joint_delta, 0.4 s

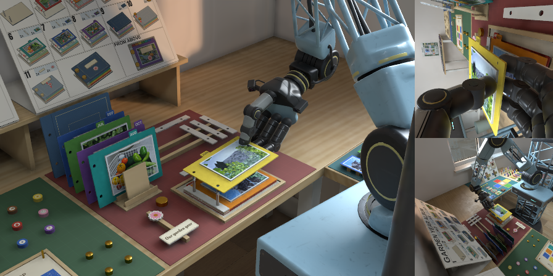R joints 12 42 -23 121 54 90 7, 495 -33 90, -11 91 -40, 4 -40 -92, 0, tips 0 5 168, 30 25 177, 0 25 177, -30 25 177. Torso joints 360. Camera -335 735 747, 68 -54 -50, -62 -78 0

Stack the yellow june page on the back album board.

R502509503499503495492500t500511494i500487495m500487495r500487495
